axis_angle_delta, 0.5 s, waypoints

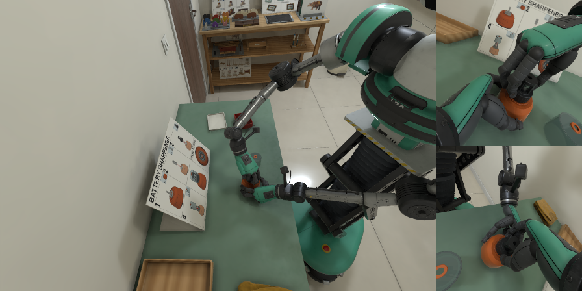R 428 -183 78, -1 -1 -100, -13 99 -1, 36, tips 15 22 124, 25 74 125, 6 73 125, -10 40 60, -21 40 54. L 428 -174 23, 8 -82 -57, -100 -9 0, 79, tips 15 2 124, 24 -91 126, 6 -93 126, -10 -43 56, -22 -41 51. Base. Camera 666 231 860, -17 -63 -76, -92 37 -10

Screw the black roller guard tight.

right position: -0.1 0.0 -0.1; rotation: 0.00 -0.01 -1.00 58.2; gripper: 2.2; thumb: 0.3 2.6 -0.8; index: -0.3 -1.5 -0.3; middle: 0.0 -1.5 -0.5; ring: 0.0 0.1 -0.3; little: 0.0 0.1 -0.2
left position: 0.0 0.0 -0.1; rotation: 0.10 0.56 0.82 0.1; gripper: 6.5; thumb: 0.3 -4.6 -0.5; index: -0.2 2.4 -0.1; middle: 0.0 2.0 -0.3; ring: 0.0 0.0 0.0; little: 0.1 0.1 0.1
base: 0.0 0.0 0.0
